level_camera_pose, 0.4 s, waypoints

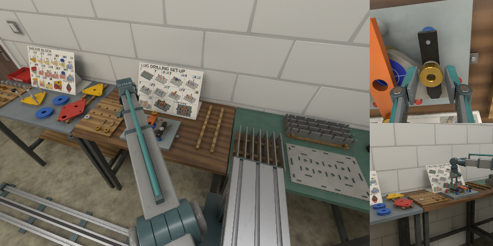R -280 690 695, 1 100 0, -94 1 35, 36. Base. Camera 786, 0 72 70, 100 0 0
R430673424501600500406501535036 B500500500

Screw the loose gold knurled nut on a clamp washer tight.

R430673424501600500405501531025 B499500500
